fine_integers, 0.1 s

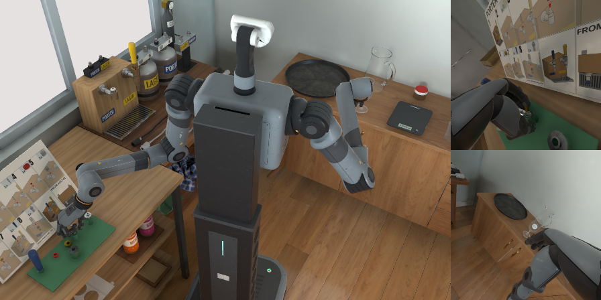R 512 -324 212, 0 0 -100, 100 0 0, 96, tips 17 -13 122, 29 106 123, 6 107 125, -18 107 121. L -278 533 52, 1 0 -100, 75 -66 1, 28, tips 17 -25 123, 26 -69 124, 6 -69 124, -13 -40 67. Base. Camera -1064 -322 1395, 69 24 -68, 32 -95 -1
51161,-32426,21167,-22208,-22219,5,9600,1683,-1270,12193,2906,10596,12349,560,10700,12461,-1797,10679,12108,-27812,53315,5211,28582,12885,56,2791,1713,-2486,12330,2557,-6935,12439,560,-6919,12433,-1311,-4031,6673,0,0,0

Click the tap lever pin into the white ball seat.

51155,-32426,21172,-22208,-22219,4,9600,1682,-1267,12195,2905,10593,12350,560,10697,12462,-1797,10676,12109,-27824,53313,5239,28584,12884,53,2791,1727,-2540,12367,2538,-6941,12436,560,-6836,12449,-1310,-4009,6722,-2,0,2
